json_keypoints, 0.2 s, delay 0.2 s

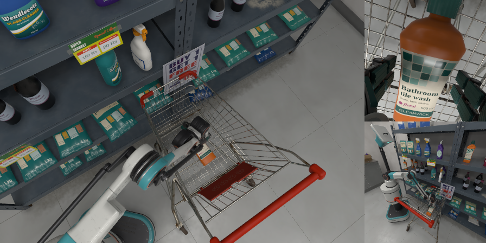R 659 -357 522, -3 -6 -100, 76 -65 2, 102. Camera 289 -294 1844, 34 3 -94, 21 -98 4
{"arm": {"points": [663.0, -350.1, 641.7, 612.9, -317.5, 520.9, 705.8, -397.2, 522.9]}}

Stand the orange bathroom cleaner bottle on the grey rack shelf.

{"arm": {"points": [662.4, -349.7, 642.2, 635.1, -336.6, 521.9, 682.7, -377.4, 523.0]}}
